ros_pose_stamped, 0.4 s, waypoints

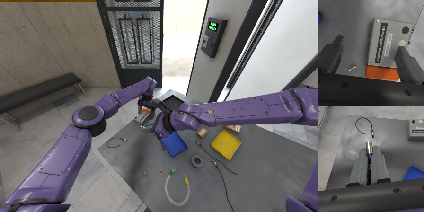R 398 55 198, 24 72 -66, 95 -32 0, 9. L 597 88 62, -23 14 -96, 53 85 -1, 87. Base. Head 0 44. Camera 132 0 592, 72 0 -69, 0 -100 0
right_pose: {position: {x: 0.3976, y: 0.0546, z: 0.1978}, orientation: {x: -0.739, y: -0.530, z: -0.336, w: 0.243}}
right_gripper: {position: 0.0089}
left_pose: {position: {x: 0.5971, y: 0.0878, z: 0.0619}, orientation: {x: -0.275, y: -0.952, z: -0.034, w: 0.130}}
left_gripper: {position: 0.0874}
base: {forward: 0.0000, left: 0.0000, turn_left: 0.000}
head: {pan: 0.001, tilt: 0.768}

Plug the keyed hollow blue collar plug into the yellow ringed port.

right_pose: {position: {x: 0.3919, y: 0.0538, z: 0.1991}, orientation: {x: -0.738, y: -0.531, z: -0.339, w: 0.242}}
right_gripper: {position: 0.0005}
left_pose: {position: {x: 0.6054, y: 0.0899, z: 0.0272}, orientation: {x: -0.269, y: -0.954, z: -0.035, w: 0.126}}
left_gripper: {position: 0.0936}
